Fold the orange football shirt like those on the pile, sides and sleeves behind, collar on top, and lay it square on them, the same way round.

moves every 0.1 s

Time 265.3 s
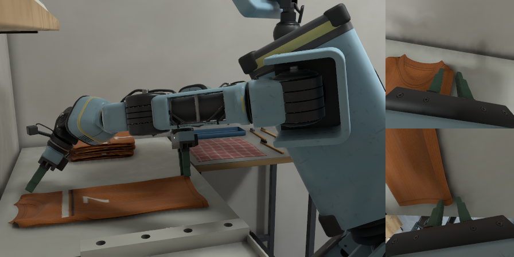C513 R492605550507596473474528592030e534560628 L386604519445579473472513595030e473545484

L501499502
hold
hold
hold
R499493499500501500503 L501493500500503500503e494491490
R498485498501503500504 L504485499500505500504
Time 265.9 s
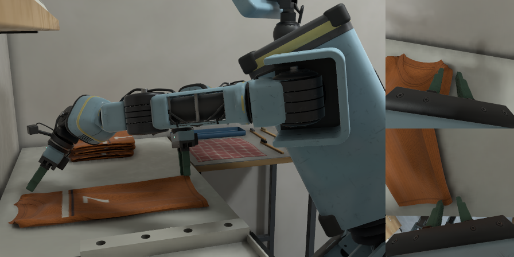C513 R492604551507596474475527593033e534559627 L386603520445579475474512596033e472544482

R496479496501506500500 L510478494500507499500
R494477495502508500500 L516477492500509498500
R493480494502511500500 L519480490500513498500
R492486494503514499503 L521486491501516498504
R491491493504516499500 L521491491501516498500
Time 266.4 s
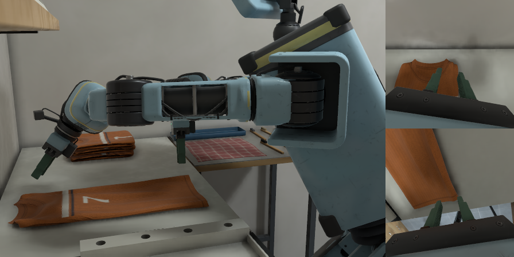C513 R488594548503597476492524597037e529554625 L395592516442581487494512599038e467534459

R490493492504517500500 L521495492500516498500e501490462
R490495492503517500500 L522496491500516498500
R490496492503517500504 L523497490500516498503
R490497490504517500500 L524497490500516498500
R489497490504517500500 L524497490500516498500
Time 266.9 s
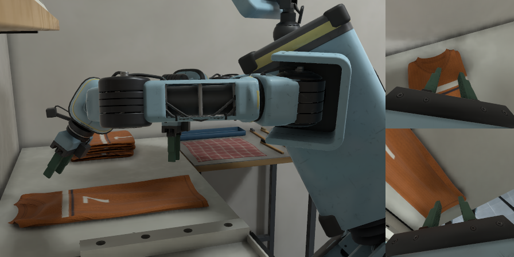C513 R483591543497598483523517596041e524551619 L407590510443582504524512596041e468531439

R489497491503517500500 L525498490501516498500
R489498492503517500504 L525499490501516498504
R489498491504517500500 L524499490500516498500e510496472
R490498491504516500500 L524498490500516498500e511495473
R490498492504516500500 L524499490500516498500e512498473
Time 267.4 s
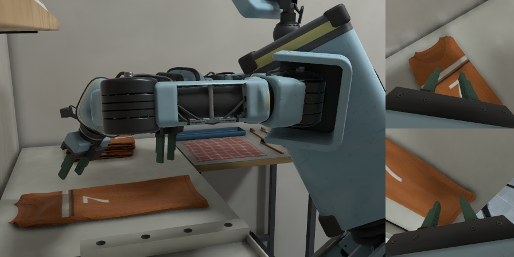C513 R477590539493599491552511585045e518549610 L420589505450584521552510585045e473529422

R490499492503517500504 L523500489500516498504e512499476
R491500492503517500500 L523500490500516498500
R491500493504517500500 L523500490501516498500
R491500492504517500500 L523501490501516498500
R491500492504517500503 L524500490500516498504
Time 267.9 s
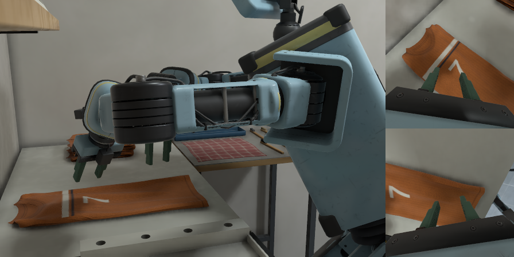C513 R472589534492600500576506564049e514547601 L433589499462585536576507565049e481530409

R491500492503516500500 L525500490500517498500
R491500492503516500500 L525500489500517498500
R490500492504517500500 L525501488500516498500
R490500491504517501504 L526501488500517498503
R491501491503517501500e495490481 L527502488500517498500e516499483
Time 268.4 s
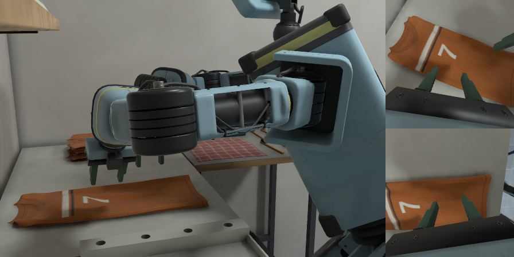C513 R467589530494599509593502538056e511545590 L447589493477586545592504538056e489531398

R491501492503517500500e495485481 L527502488500517498500e516499485
R490500492504517500500e496488479 L527501488500517498500e516501485
R491500492504516500504 L527502487500517498504e515501486
R492500493503514500500 L522501489500514499500e513503489
R494500495502510500500 L516501492500510499500e508502494
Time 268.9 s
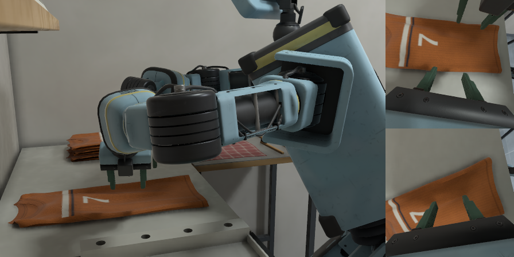C513 R463590525499599517600500508060e509540579 L461590487495586550600501509060e497531391

R497501497501506500500 L510501496500506499500
hold
hold
hold
B501499501
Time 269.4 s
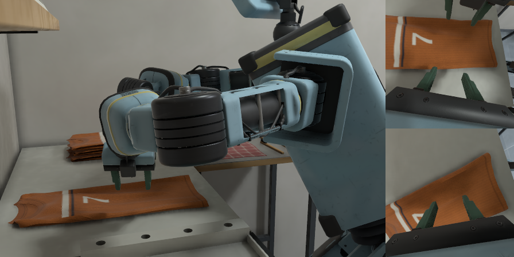C513 R462590525500598518600500503060e509540577 L463590486498586550600500504060e498531390

B505495506
B511488513
B518481521
B523475528
B527471533
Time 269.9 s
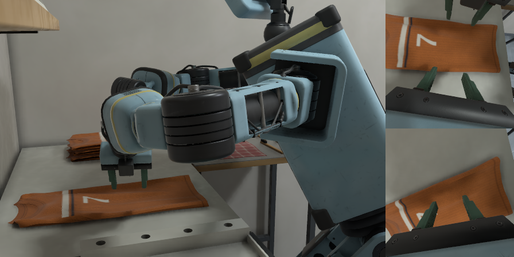C513 R456590527498598518599500510060e501540582 L460590488494586550599500511060e501531394

B530468536
B531467537
B531468536
B529471533
B524475529
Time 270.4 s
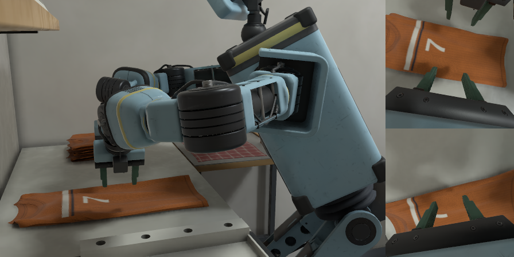C513 R444590531496598517597500523060e481540591 L453590493488587549597500524060e506531405

B519479523
B513485516
B507493509
hold
hold
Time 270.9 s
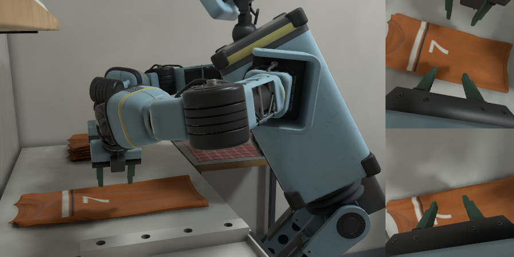C513 R441590531495598517596500527060e473540593 L451590493486586548596500528060e508531409

hold
hold
hold
hold
hold
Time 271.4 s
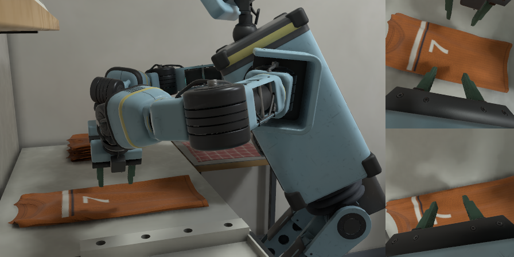C513 R441590531495598517596500527060e473540593 L452590493486586548596500528060e508531409

R500503500 L500503500
R500507500 L500507500
R499511500 L500511500
R499513499 L499513500
R500515499 L500515501
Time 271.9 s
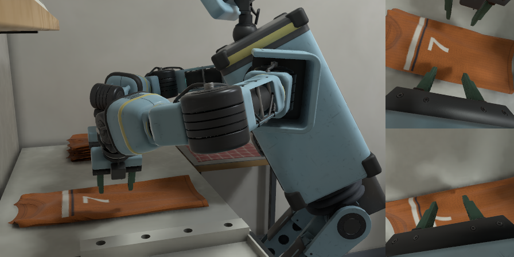C513 R440594531495598517596500527060e474542593 L451594493486586548596500528060e508532409

R500515499 L500515501
R499515500 L500515500
R499514500 L500515500
R500514499 L500515500500501500500
R500515499 L500515500
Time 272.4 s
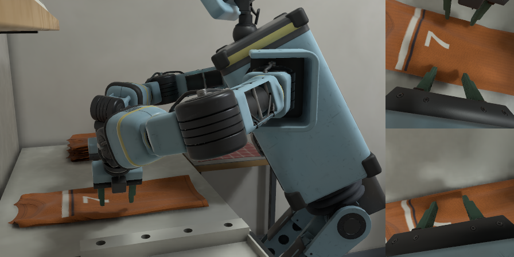C513 R440603530495598517596500527060e474546592 L451603493486586548596500527060e506535410

R500515500 L500514500
R500514500 L500514500
R500511500 L500511500
R500508500 L500508500
R500504500 L500504500
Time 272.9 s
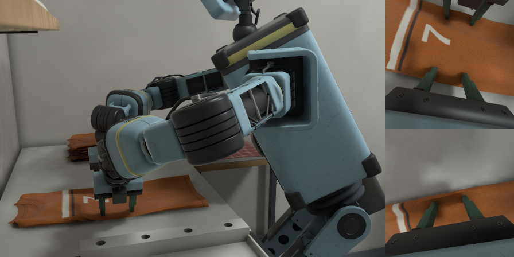C513 R440609530495598517596500527060e475549591 L451609493486586548596500527060e505537411

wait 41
R500502500 L500502500
R500503500 L500503500
L500503500
hold
hold
hold
hold
hold
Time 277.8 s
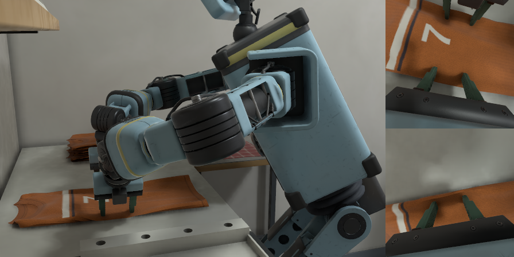C513 R440609530495598517596500527060e475549591 L451609493486586549596500527060e505537411

R500503500500500500494 L500503500499500500494
hold
hold
hold
R500503500500500500495 L499503500500500500496
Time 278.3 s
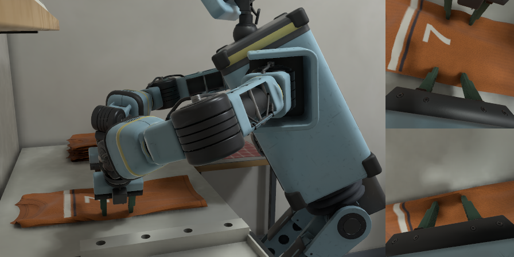C513 R440609530495598517596500527050e475549591 L452609494486587548596500527050e505537411

hold
hold
hold
R499503500500500500495 L500503500500500500494
hold
hold
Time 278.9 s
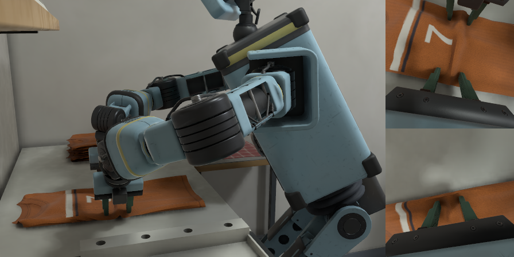C513 R440609530495598517596500527045e475549591 L451609494486586549596500527044e505537411

hold
R500503501500500500495 L499503499499500500495
hold
hold
L500503500
R499503500500500499495 L500503500500500500495
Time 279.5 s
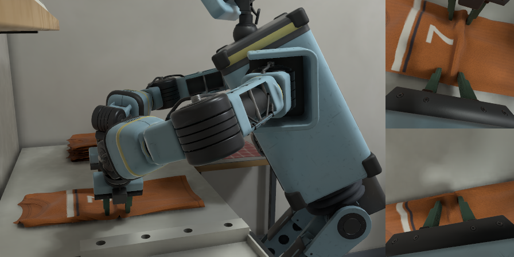C513 R440609530495598517596500527040e475549591 L451609494486587548596500527039e505537411

hold
R500503500500500500500
hold
R500503501500500500495 L499503499500500500495
hold
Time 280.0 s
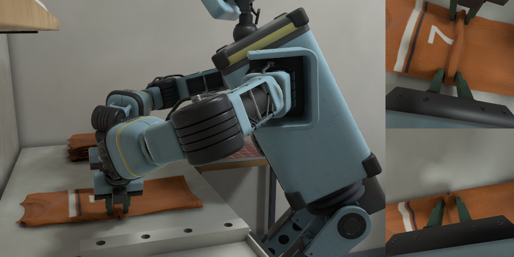C513 R440609530495598517596500527030e475549591 L451609494486586549596500527030e505537411

hold
hold
R499503500500500500494 L500503500499500499495
hold
hold
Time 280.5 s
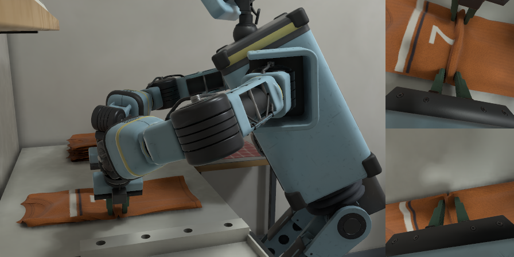C513 R440609530495599516596500527024e475549591 L451609494487587548596500527025e504537411

hold
R500503501500500500495 L500503499500500500494
hold
hold
hold
R499503500500500500494 L500503500499500500495
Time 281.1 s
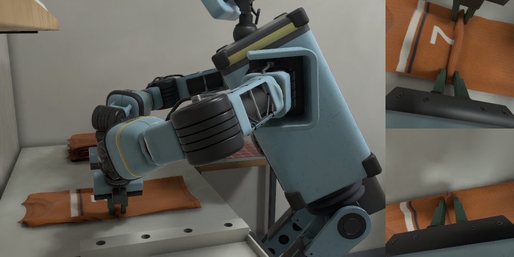C513 R440609530495599516596501527020e475549592 L451609494486586549596500527019e505537411

hold
hold
hold
R500503500501500499494 L500503500500500499494
hold
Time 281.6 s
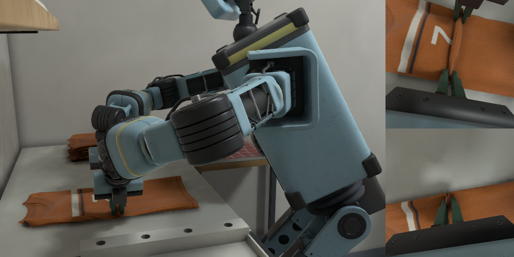C513 R440609530495598517596500527009e475549591 L451609494486587548596500527009e505537411

R500503501500500500500
hold
R499503501500500500495
R499503500500500500495
hold
hold
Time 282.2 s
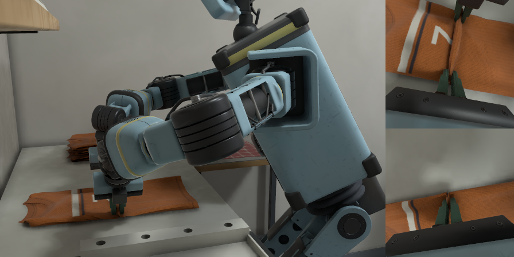C513 R440609530495599516596501528006e475549592 L451609494487587548596500527009e505537411

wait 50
R499498500 L499498499500500501500
R498493500500501501500 L498493499499500502500
R496486500500500502500 L496486498499500502500e501491499
R495481499499500503500 L495480498499500502500e503492498
R494479499499500504500 L494478498499500504500e504493498
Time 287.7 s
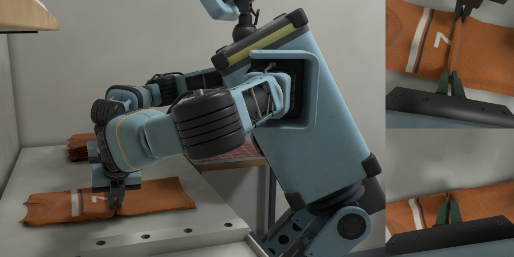C513 R439603530492598516596503527006e474547592 L450604493484587547596503527008e506535410

R493479498499500505500 L493479498499500505500e504493498
R491480498498500506500 L491480498498500506500e504496498
R489479497498500507500 L489479498498500507500e503497499
R488480498498500507500 L489481497498500507500e502494499
R488482497497500508500 L488481497498500508500e502494499
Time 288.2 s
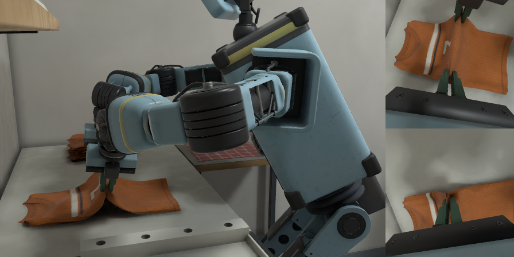C513 R434592529481597513595515527006e473540594 L445593492474586545595515527008e507532409

R487482497497500508500 L487481497498500508500e502496499
R486480496498500508500 L486480497498500508500e501497500
R486481497498500508500 L486481496497499508500
R487481497497500509500 L487482497497499509500
R487481497497500509500 L487481498498500509500
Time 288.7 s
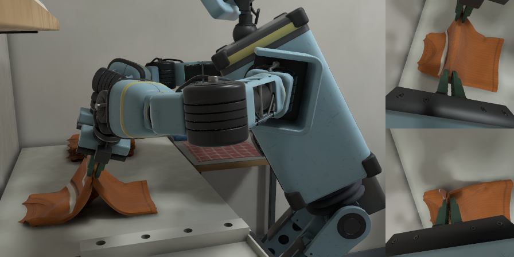C513 R426582527466594508592531526006e472535595 L438582490461583540591531526008e508530409

R486481498498500509500 L487481498498500508500
R486481498498500509500 L486481497497500508500
R486482498497500508500 L486481498497500509500
R486481498497500508500 L486481498498500508500
R486481498498500508500 L487481498498500507500
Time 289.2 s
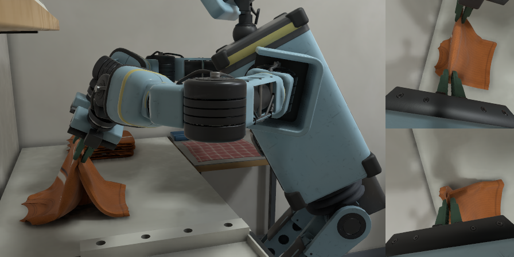C513 R419572526452588504586546524006e472530596 L430572489448577537586546524008e507528409

R487481498498500508500 L487481498498500507500
R487481498498500507500 L487481498498500508500
R488480498498500507500 L488479499498500508500
R489479499498500507500 L489479500498500507500
R490479500498500507500 L491479500498500506500
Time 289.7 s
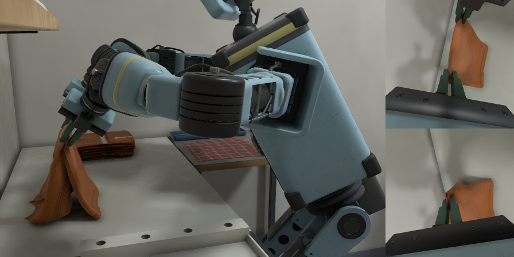C513 R412561525441581501579557523006e473525597 L424561488438571534579558522008e506526410

R491478501498500506500 L491479501498500506500e498492503
R492479502498500506500 L492479502498500505500
R492479504498500505500 L492479504499500505500
R492479505499500505500 L492479505499500505500
R493479506499500504500 L493479505499500504500
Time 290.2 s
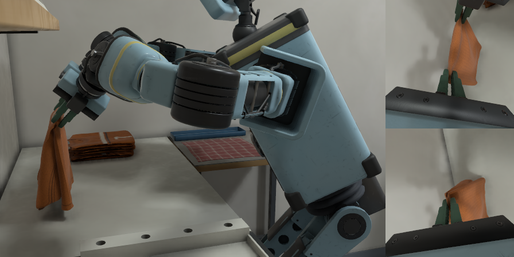C513 R408550527433574499573565521006e473520599 L419550490432566533573565521008e504523412

R494479506499500504500 L494479506499500504500
R495479507499500504500 L495479508499500503500
R496480508499500503500 L496480509499500502500
R496480510499500502500 L497480510500500502495
R496482512 L497482511500500502500
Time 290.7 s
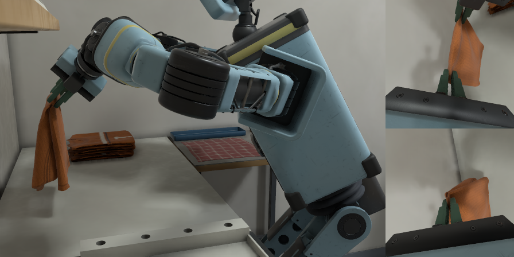C513 R406539530429571498569570520006e473515603 L417540493429563532570569519008e499519415

R496483512500500501500 L497483512
R497486511 L497486511499500501500
R499491508500500501500 L498490509e494491506
R499496504 L499495504500500501500
hold
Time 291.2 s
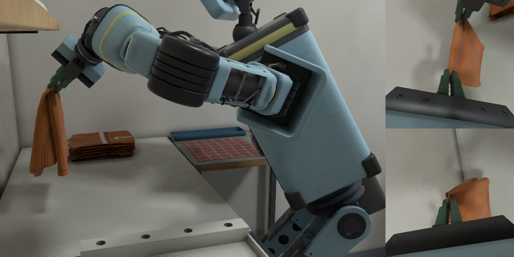C513 R404532536428570498568571520006e474512606 L416532499428561531568571519006e495515418

R500500500
hold
hold
hold
hold
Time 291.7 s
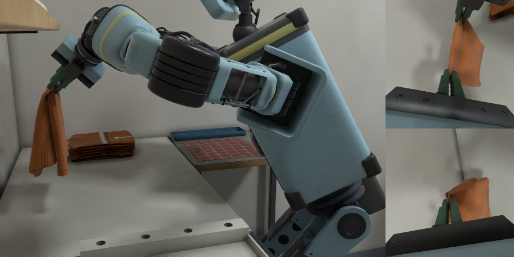C513 R404532536428570498568570520006e474512607 L415533499428561531568571519006e496515418

hold
hold
hold
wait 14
B500500493
B500500477
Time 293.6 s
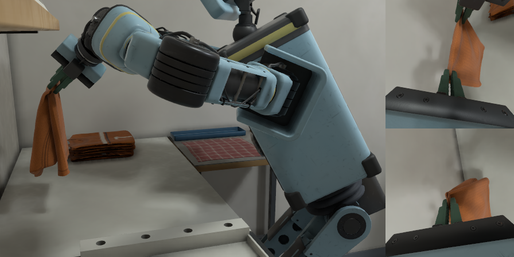C513 R404532537428570498568570519006e474512607 L415533500428561532568571519006e495515419

B500500461
B500500454
L500500501 B500500459
B500500475
hold
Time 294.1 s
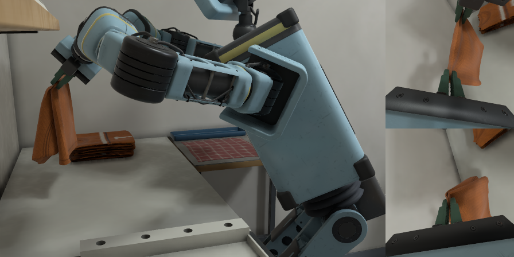C513 R404532560429570508570571510006e483512619 L410533521433561541570571509006e478515430

hold
hold
hold
hold
hold
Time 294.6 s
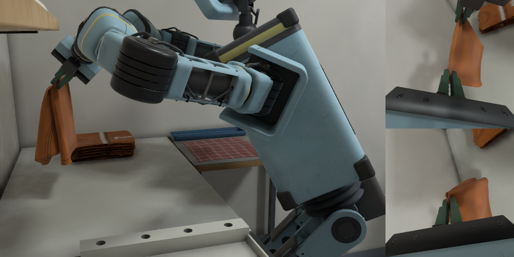C513 R404532559429570508570571510006e483512619 L410533521433561541570571510006e478515429

hold
hold
hold
hold
hold
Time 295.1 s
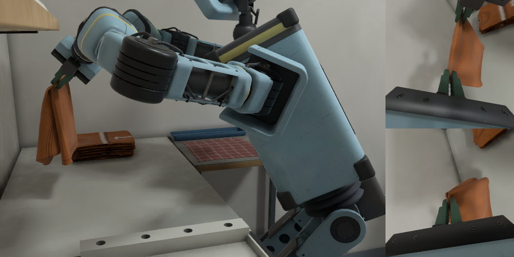C513 R404532559429570508570571510006e483512619 L410533521433561541570571510006e478515430

hold
hold
hold
hold
hold
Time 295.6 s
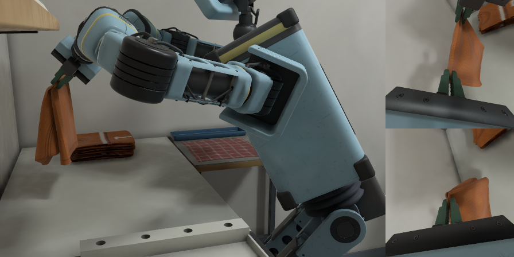C513 R404532559429570508570571510006e483512619 L410533521433561541570571510006e478515430

hold
hold
hold
hold
hold
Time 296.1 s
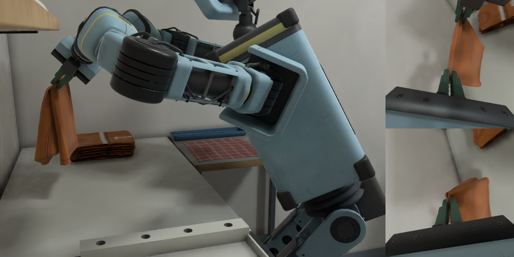C513 R404532559429570508570571510006e483512619 L410533521433561541570571510006e478515430

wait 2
R497500505 L498500505
R494500511500499501500 L496500511500499501500
R490500517500498501500 L494500518500498501500
R488500521499497501500 L492500523499498501500
R487500524499498501500 L491500525499497501500
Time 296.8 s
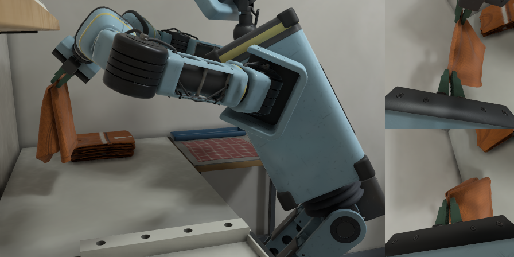C513 R401532565428569506569571512006e484513624 L408533527431561540569571511006e473513435

R487500524499497502500 L491500525500497502500
R487499523500497502500 L491500524500497502500
R487500523500497502500 L491500524e486493524
R487500523 L491500525499498501500e487491525
R488500524499498502500 L491499525499497502500
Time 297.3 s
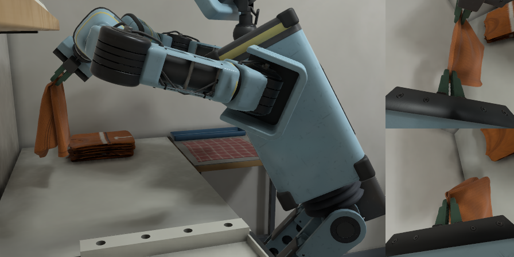C513 R394532578426567502567573514006e485515633 L403533541428560536567573514006e465510449

R488499524499497502500 L491499524500497502500
R488500524500497502500 L491500524500498502500
R488500524500498501500 L491500525500498502500
R488500524500498501500 L491500525499498502500
R489500524500498502500 L491500525499498501500
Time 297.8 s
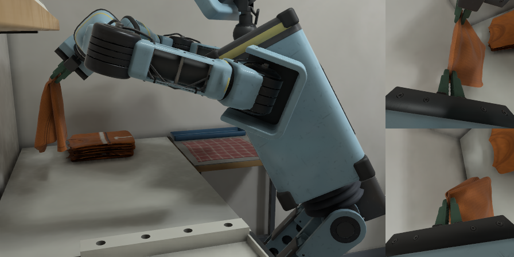C513 R387532591425566498565574517006e487518639 L398533554425558532564575517006e459508463

R489500524 L491500524500498501500
R489500525499499501500 L491500524500499502500e494497527
R489500525499499501500 L490500524500499502500e495496528
R489500525500499502500 L490500525
R489500524 L491500525
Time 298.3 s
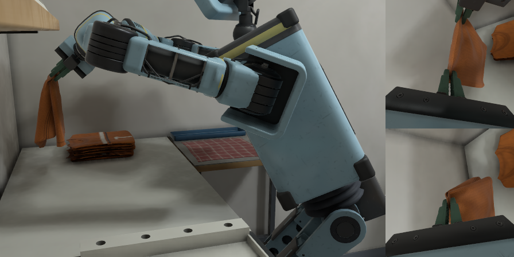C513 R381532605423564496562576518006e488519644 L393533568423556530563576518006e456507478

R489501525500500501500 L491501525500500502500
R489500525499500502500 L490500525
R490500525 L490500525499500502500
R490500525 L490500525
R490500525500501501500 L491501525
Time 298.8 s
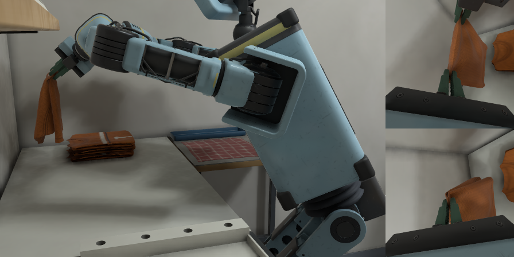C513 R376533618422563495561577518006e489521646 L387533581422555529561577517006e455509493

R490500525 L490501525500500501500e503501527
R490500525500500502500 L490500525500501502500
R490500526500500502500 L490499525
R490501526500501501500 L490501525
R491500524500501501500 L491501524500500502500
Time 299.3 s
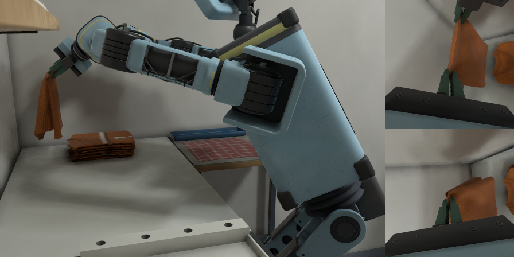C513 R370533632421561495560578517006e488521644 L382534595422554530560578517006e457511509

R493500520 L492501519
R495500515 L494500514
R497499508 L497499507
hold
hold
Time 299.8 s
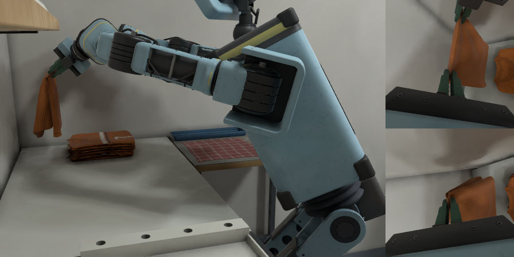C513 R368534639421561495560579517006e487520641 L380534602421553530559579517006e459513518

hold
hold
hold
R500500500
hold
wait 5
